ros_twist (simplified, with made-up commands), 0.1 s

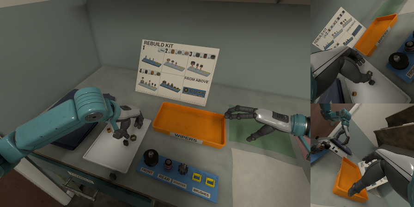R 574 -133 139, 12 56 -82, 18 80 58, 96, tips 15 -12 123, 21 106 124, 4 106 125. L 452 226 111, 0 0 -100, -97 26 0, 42, tips 15 -18 124, 21 -75 125, 4 -75 126. Base. Head 20 41. Camera 157 29 545, 71 26 -66, 34 -94 0

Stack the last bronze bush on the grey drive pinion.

right_twist: {linear: {x: 0.000, y: 0.000, z: 0.000}, angular: {x: 0.00, y: 0.00, z: 0.00}}
right_gripper: {position: 0.096}
right_thumb: {thumb_x: 0.000, thumb_y: 0.000, thumb_z: 0.000}
right_index: {index_x: 0.000, index_y: 0.000, index_z: 0.000}
right_middle: {middle_x: 0.000, middle_y: 0.000, middle_z: 0.000}
left_twist: {linear: {x: 0.041, y: 0.192, z: -0.009}, angular: {x: 0.03, y: 0.03, z: 0.11}}
left_gripper: {position: 0.042}
left_thumb: {thumb_x: 0.000, thumb_y: 0.000, thumb_z: 0.000}
left_index: {index_x: 0.000, index_y: 0.000, index_z: 0.000}
left_middle: {middle_x: 0.000, middle_y: 0.000, middle_z: 0.000}
cmd_vel: {linear: {x: 0.000, y: 0.000}, angular: {z: 0.00}}
head: {pan: 0.00, tilt: 0.00}
